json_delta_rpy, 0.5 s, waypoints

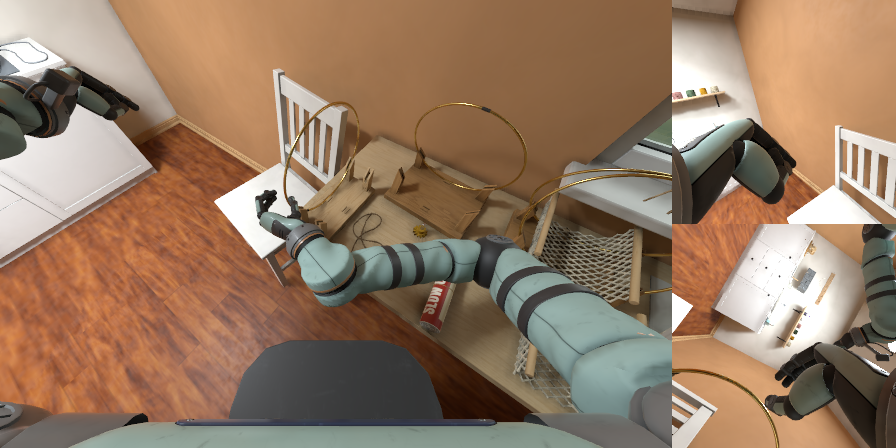R 427 109 989, 97 3 -24, 2 98 20, 22, tips 13 22 104, 18 56 106, 3 57 105. L 510 344 1131, 56 -35 -75, -77 -56 -31, 0, tips 18 -37 68, 15 -40 104, 5 -37 63. Base. Head 0 50. Camera 132 2 1357, 54 0 -84, 0 -100 0

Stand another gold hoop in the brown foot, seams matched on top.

{"right": {"position": {"x": 13.7, "y": 4.1, "z": -12.9}, "rotation": {"roll": -2.3, "pitch": -2.0, "yaw": 1.4}, "thumb": {"thumb_x": 0.1, "thumb_y": -0.2, "thumb_z": 0.0}, "index": {"index_x": 0.1, "index_y": 0.6, "index_z": 0.0}, "middle": {"middle_x": 0.0, "middle_y": -0.4, "middle_z": 0.0}}, "left": {"position": {"x": 0.0, "y": -0.2, "z": 0.1}, "thumb": {"thumb_x": 0.6, "thumb_y": -0.7, "thumb_z": 0.0}, "index": {"index_x": -0.4, "index_y": -0.6, "index_z": 0.4}, "middle": {"middle_x": 0.0, "middle_y": 0.6, "middle_z": 0.2}}}
